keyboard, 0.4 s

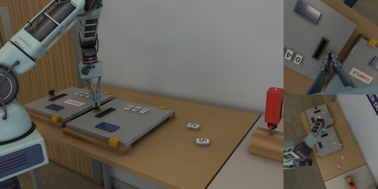R -239 448 1165, 0 100 0, -99 0 -15, 6. Base. Camera 533, -3 34 94, 100 7 0

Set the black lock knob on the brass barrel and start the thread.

> e31 x6
